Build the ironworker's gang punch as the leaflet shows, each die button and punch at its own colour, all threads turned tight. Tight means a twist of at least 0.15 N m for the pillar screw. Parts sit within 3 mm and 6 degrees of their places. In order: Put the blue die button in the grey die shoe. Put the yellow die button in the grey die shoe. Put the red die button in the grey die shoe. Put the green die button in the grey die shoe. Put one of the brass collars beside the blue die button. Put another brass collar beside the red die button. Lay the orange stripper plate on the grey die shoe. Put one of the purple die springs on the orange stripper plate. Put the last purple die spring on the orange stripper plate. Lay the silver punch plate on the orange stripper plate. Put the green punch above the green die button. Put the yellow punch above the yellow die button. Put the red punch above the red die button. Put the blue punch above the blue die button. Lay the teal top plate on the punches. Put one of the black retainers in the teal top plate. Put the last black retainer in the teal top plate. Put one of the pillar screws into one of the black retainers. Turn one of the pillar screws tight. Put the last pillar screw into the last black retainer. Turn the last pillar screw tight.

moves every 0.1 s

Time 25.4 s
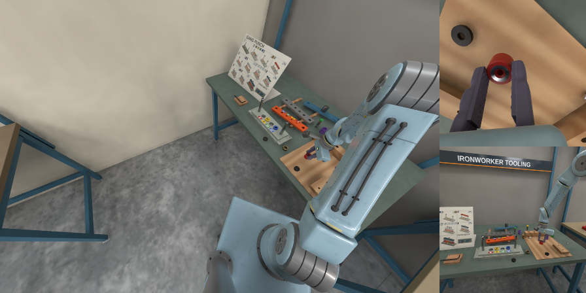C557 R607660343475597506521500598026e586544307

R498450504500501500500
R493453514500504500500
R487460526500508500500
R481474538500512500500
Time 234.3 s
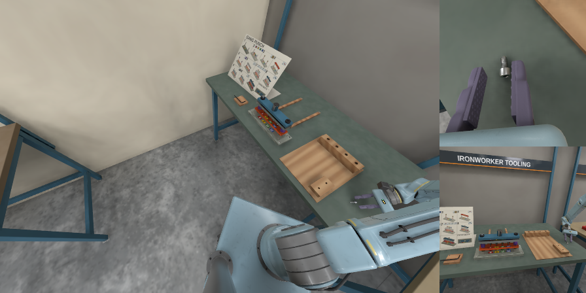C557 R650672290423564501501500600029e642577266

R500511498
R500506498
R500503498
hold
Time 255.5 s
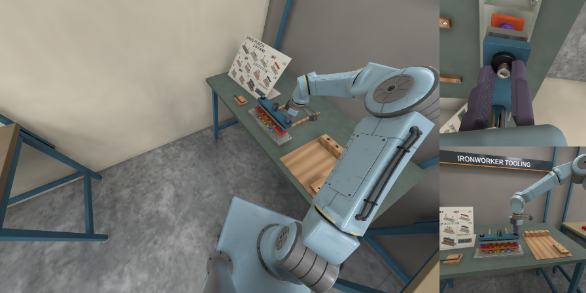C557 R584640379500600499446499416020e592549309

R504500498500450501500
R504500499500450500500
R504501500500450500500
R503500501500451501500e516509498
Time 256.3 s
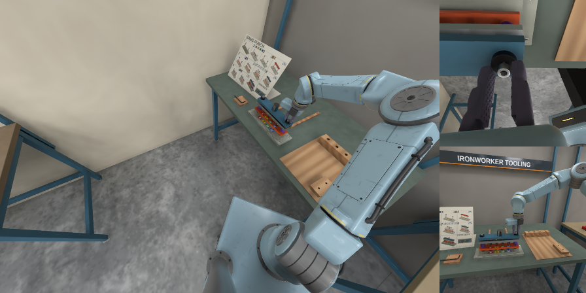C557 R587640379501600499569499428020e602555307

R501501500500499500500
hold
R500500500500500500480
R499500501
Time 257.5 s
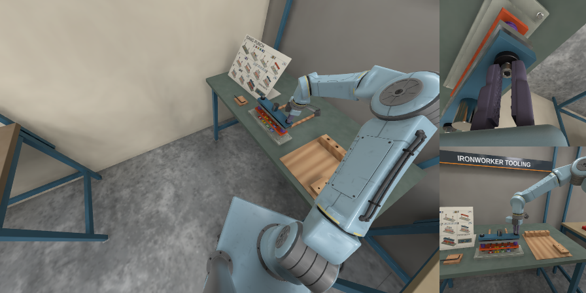C557 R585641380500600500468500405011e595551309

R498500501500553499500
R498500502500553499500
R499500502499553499500e487497504
R499500502500553499500
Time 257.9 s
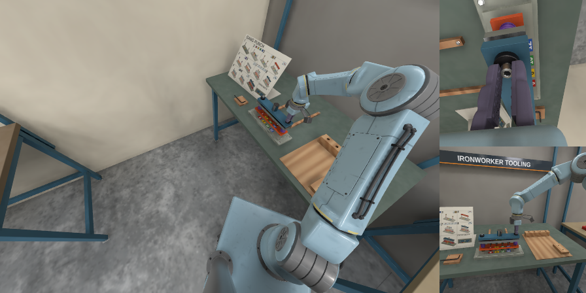C557 R584641380500600499409500458011e589549310

R500500503500554499500
R500500503500555499500
R501500503500555500500
R502500503500555500500
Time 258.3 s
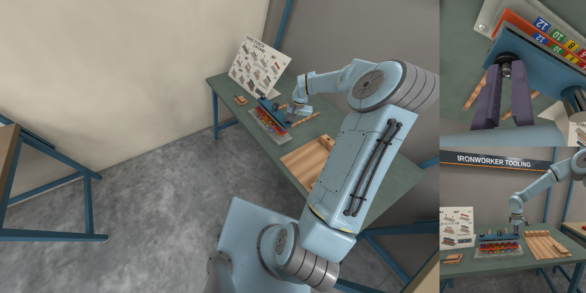C557 R584641382500600499408500539011e582547312

R503500503500556499500
R503500502500555499500
R503500502500555499500e487500504
R504500501500555499500
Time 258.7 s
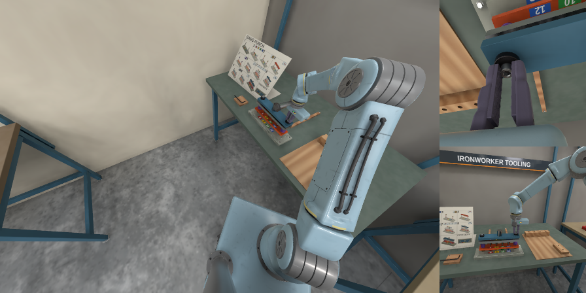C557 R585641382500600500458500591011e575547314

R504500501500556499500
R504500500500556499500
R504500500500555500500
R504500499500555500500
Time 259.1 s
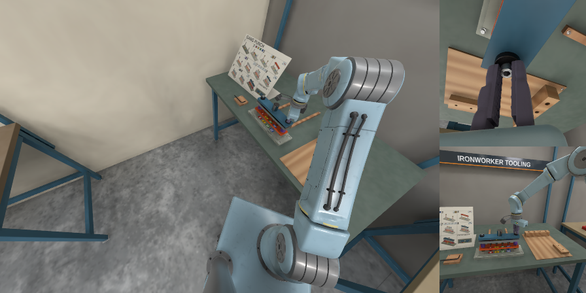C557 R586641382500600499541501591011e568547316

R504500498500554499500
R504500498500554499500
R503500498500555499500e485501504
R503500497500552499500
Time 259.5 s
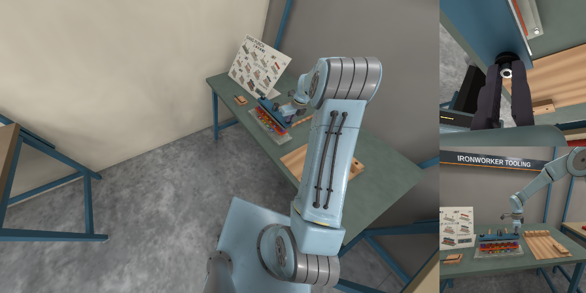C557 R587641382500600499595500530011e560547318

R502499498500546499500
R503499498500534499510
R504499499501516499508
R503499500500496500500
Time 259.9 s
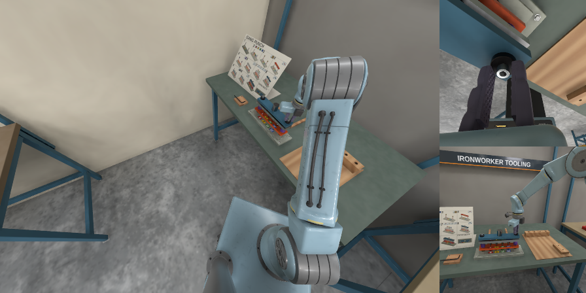C557 R588641381500600499598500482020e556548319

R501500501500477500500
R500500503500462500500
R499500503500452500500
R498500504499446500500
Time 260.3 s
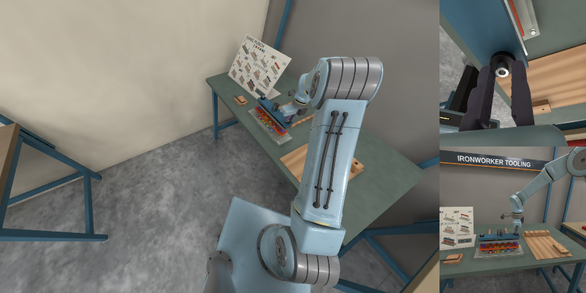C557 R588640382501600500591500542020e561547318

R498500504499445500500
R497501503500444501500
R496501502500446501500
R496500501499445500500e518501496
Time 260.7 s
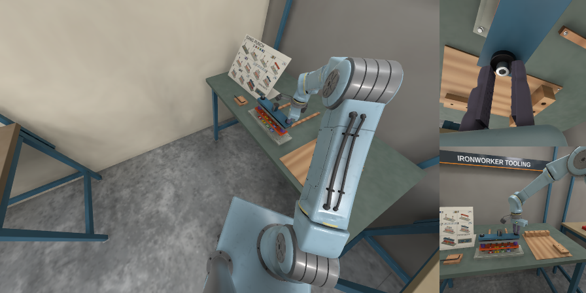C557 R586641383500600499529500596020e568547316

R495500501499444500500
R496500500500445501500
R495500499500445501500
R496500498500445500500
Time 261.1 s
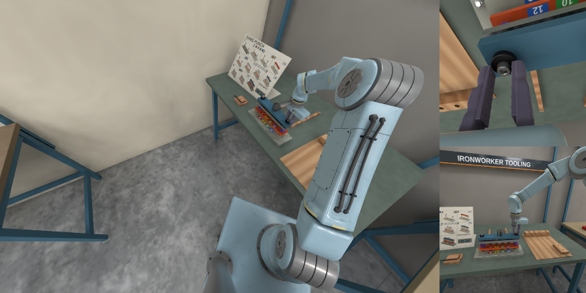C557 R584640383500600499447501585020e575547314

R496500497500445500500
R497500496500445501500
R498501496499444501500
R499501496500445500500
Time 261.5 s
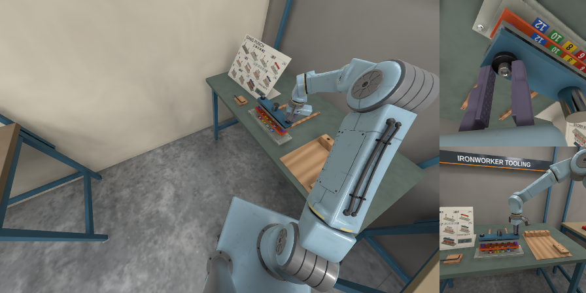C557 R583641382500600499401500517020e581547312

R500500496500445500500e518502494
R501499495500445500500
R502500496500446501500
R502500496500446501500
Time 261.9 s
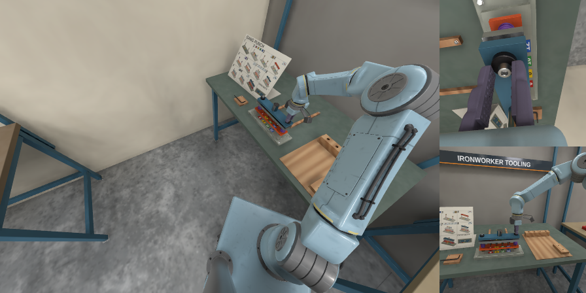C557 R584640380500600499421500438020e589549310

R503500497500447501500
R503500498500448500500
R503500499500449500500
R504500499500449501500
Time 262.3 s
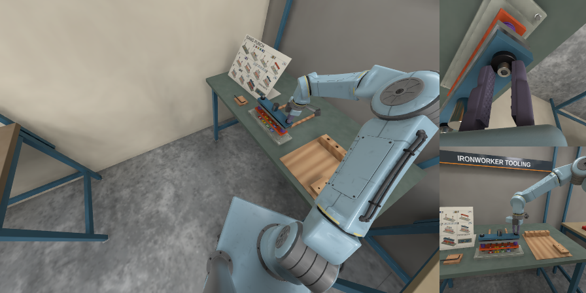C557 R585640379501600499480499402020e595551308

R505500500500451501500e517509497
R504500501500451500500
R503500501500454500500
R503500501500459501500
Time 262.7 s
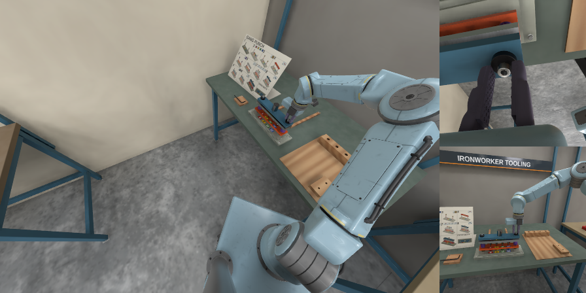C557 R587640379501600499557499418020e601554307

R503500501500474501500
R501501501500490500500
hold
hold
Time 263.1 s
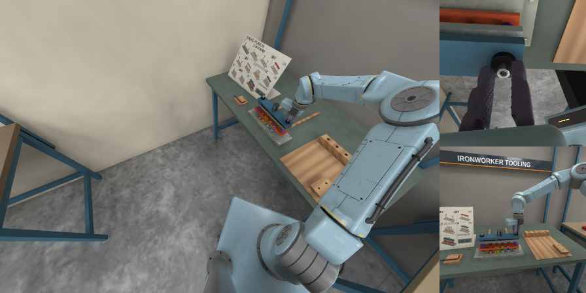C557 R587641379501600499570499429020e602555307

R499500501500501500480
R497500502500503500500
R497500501500516500500
R498500499500532500500
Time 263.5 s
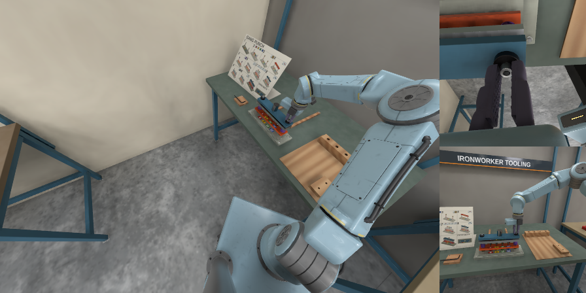C557 R586641380500600499556499417012e601555308

R498500499500543500500
R497500499500548500500e491494501
R497500500500550499500
R497500500500551499500
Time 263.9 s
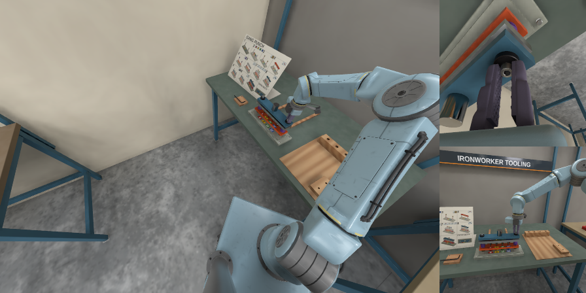C557 R585641380500600499486499401012e597552308

R497500501500553499500
R498500501500553499500
R498500502500552499500e488496503
R498500503500553499500
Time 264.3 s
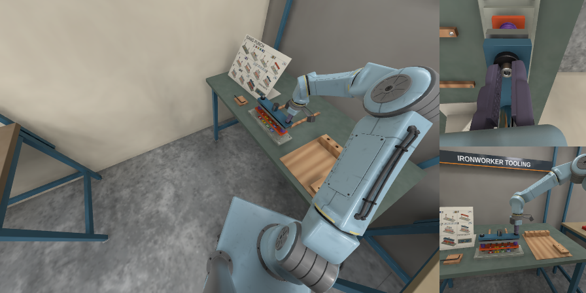C557 R584641380500600499419500441012e591549310

R499500503500553500500
R499500503500555499500
R500500503500556499500
R501500503500556499500
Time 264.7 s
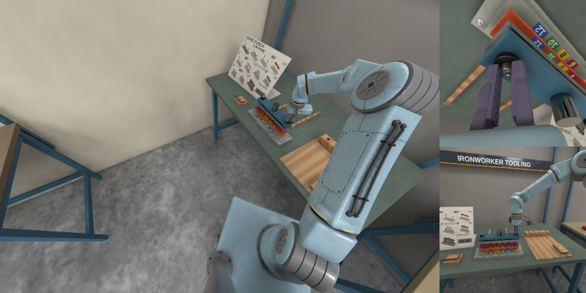C557 R584641381500600499402500521012e584548312

R502500503500555499500
R502500503500555499500
R503500503500555499500
R503500502500555499500e488500504
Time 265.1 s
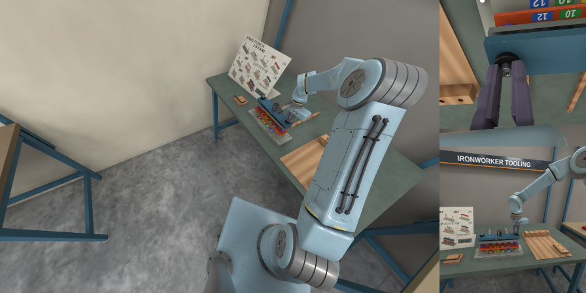C557 R584641382500600499451501587012e576547314

R504500501500555499500
R504500501500555500500
R504500500500555500500
R504500499500554499500
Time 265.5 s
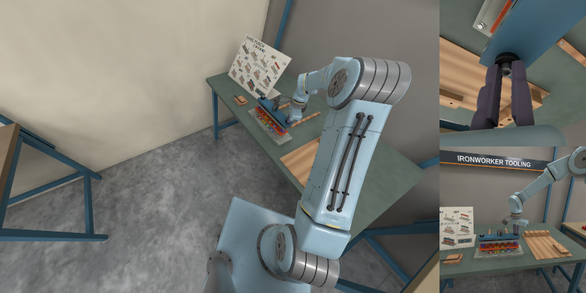C557 R586641383500600499532501595012e570547316

R504500499500556499500
R504500498500556499500
R503500498500555499500
R503500497500555499500
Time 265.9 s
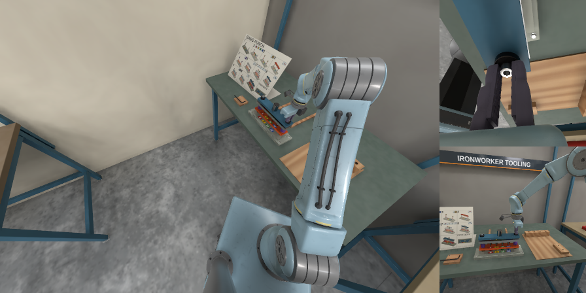C557 R587641382500600499593500538012e562547318

R502499497500551499500e485500503
R502499498501544499500
R502499498501531499510
R504499499500514499508
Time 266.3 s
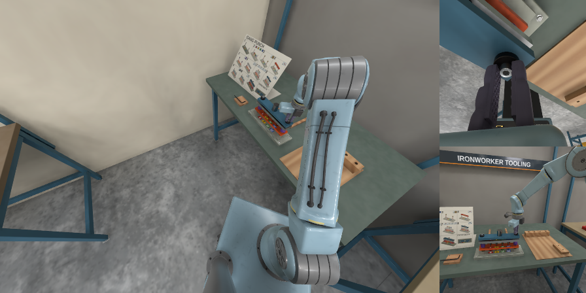C557 R587641381500600499598500482017e556548319

R503499500500495500500
R501500501500476500500
R500500503500460500500
R499500504499451500500
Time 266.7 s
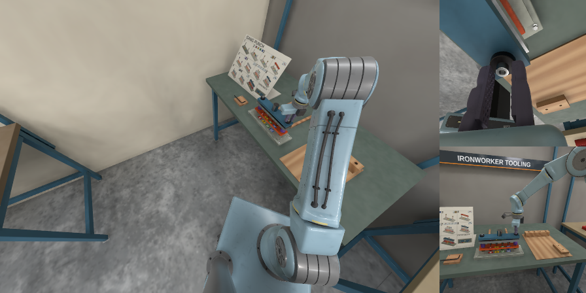C557 R588641382500600499597500525020e559547318

R498500504499446500500
R497500503500445501500
R497500503500444501500
R496500503500445501500e519501496
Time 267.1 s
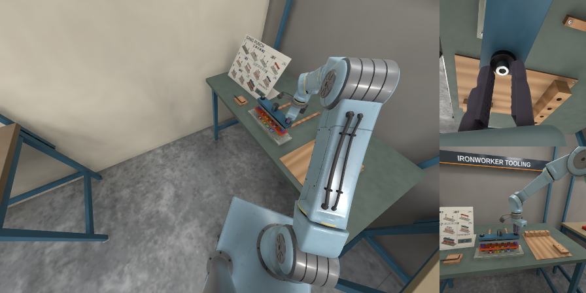C557 R586641383500600500546500589020e566547317

R495501502499445500500e518501496
R496500500500444500500
R495500499500444501500
R496500499499446500500
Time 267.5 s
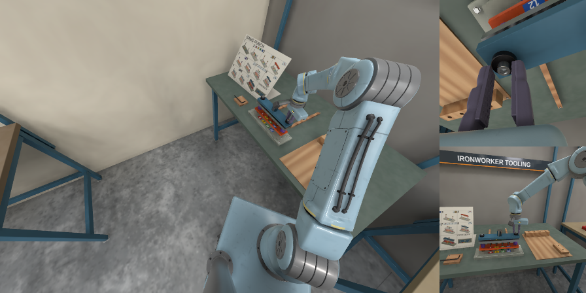C557 R585640383500600500474500597020e574547315

R496501498499445500500
R496501497500444501500
R497500496500444501500
R498500496500445500500
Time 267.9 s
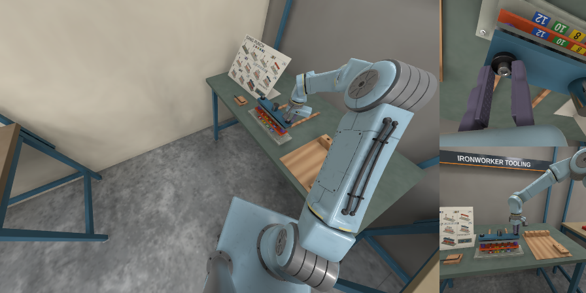C557 R583641382500600499411501545020e580547313

R499500496500445500500
R500500495500444501500e519503493
R501500495500445501500e520504493
R502499496500447500500
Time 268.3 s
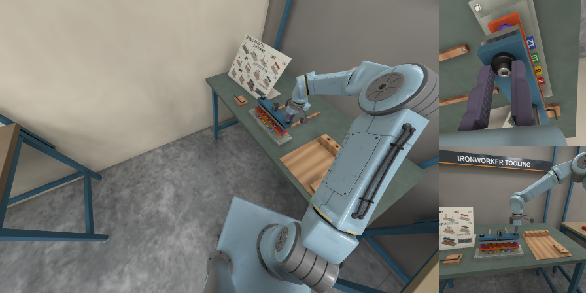C557 R583640380500600499407500463020e588548310

R502500497500447500500
R503501497500447501500
R504500498500447501500
R504499499500449501500
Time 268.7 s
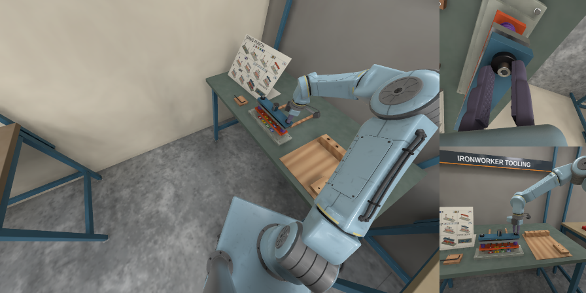C557 R584640379500600499462499407020e594550308

R504500499500449500500
R504501500500450500500
R503500501500450501500e515509498
R504500501500455501500
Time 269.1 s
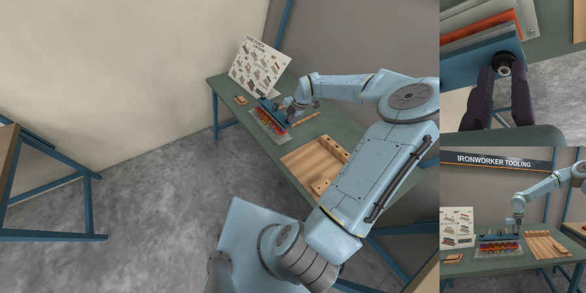C557 R586640379500600499545499411020e600553307

R504500501500460500500
R501500501500475500500
hold
hold
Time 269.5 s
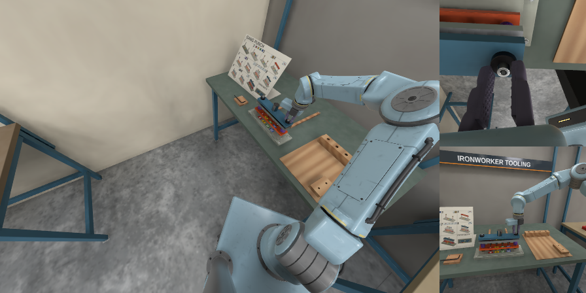C557 R587641379500600499570499428020e602555307

hold
R499500501500500500480
R498500502500502500500
R498500501500515500500
R499500499500530500500
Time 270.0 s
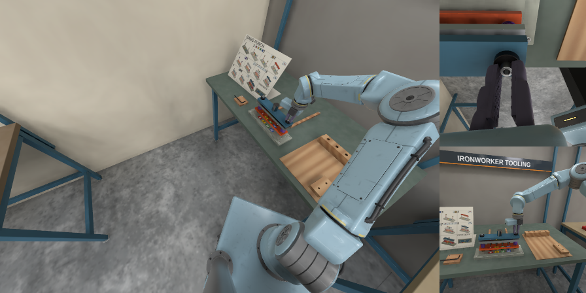C557 R586641380500600499562499422012e601555307

R499500499500541500500e493495501
R498500499500548499500
R498500500500550499500
R498500500500549499500
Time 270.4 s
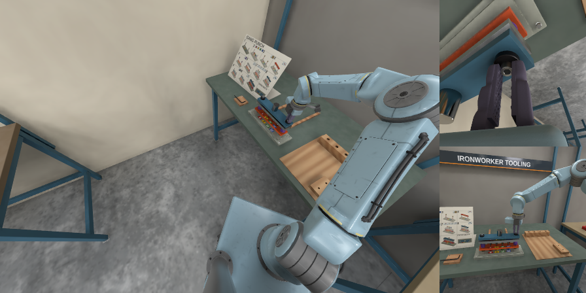C557 R585641380500600500509499400011e597552308

R498500500500550499500e489495502
R498500501500550499500
R498500501500550500500
R499500502500550499500
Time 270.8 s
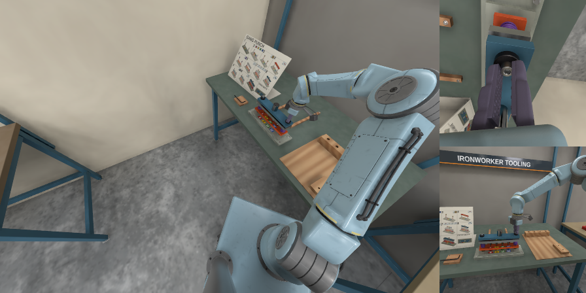C557 R584640380500600500438500422011e592550309

R499500502499551499500
R500500502500550499500
R500500503500550499500
R501500503500550500500
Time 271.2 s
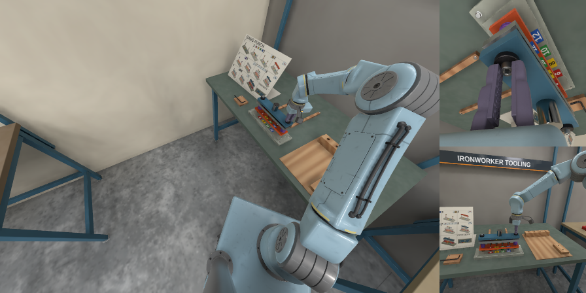C557 R584641381500600499400500497011e585548311

R502500502500548499500
R502500502500546499500
R503500501500540500500e493499503
R504500500500534500500
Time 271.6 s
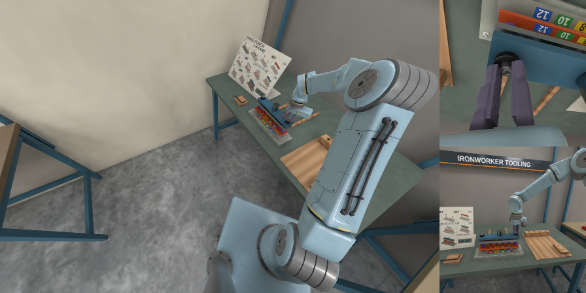C557 R584641382500600500420500560012e580547313

R504500499500530500500
R504500498499525499500
R504500497499521499500
R504500497499519499500
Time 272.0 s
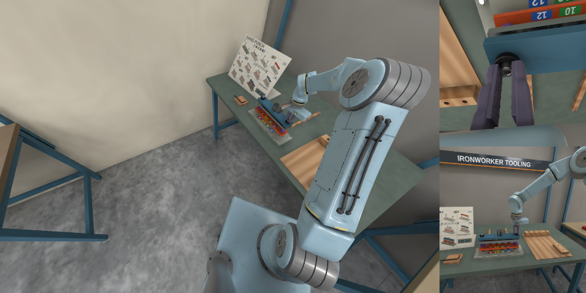C557 R584641382500600500446500584012e577546313

R504500497499517499500
R504500497499515499500
R504500497500511500500
R504500497500509500500
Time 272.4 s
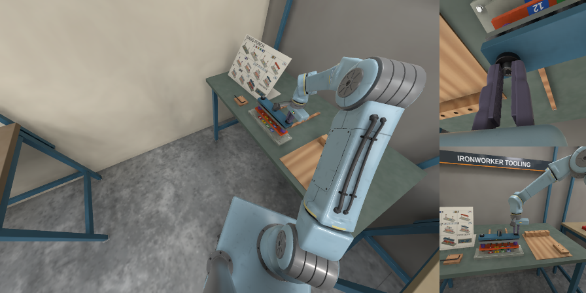C557 R585641382500600500469500595010e575546313

R504501497499506499500
hold
hold
R503501497499514500500
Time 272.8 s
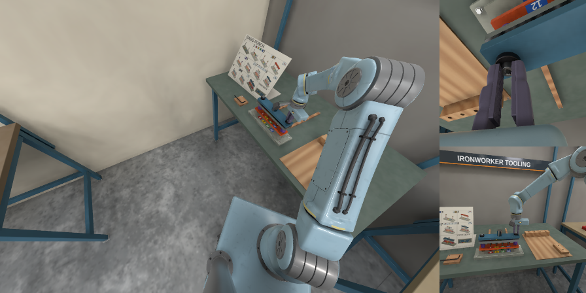C557 R585641382500600500474500597010e574546314

R504501497499528500500
R504501497499537499500
R503501496499543499500
R502501495499545500500e489500502
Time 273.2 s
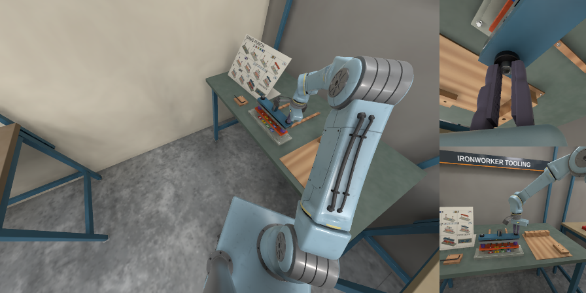C557 R586641382501600500525499597012e569546315

R500501496499543500500e490500502
R500501496499540500500
R498501497499531500500
R498501498499517501500
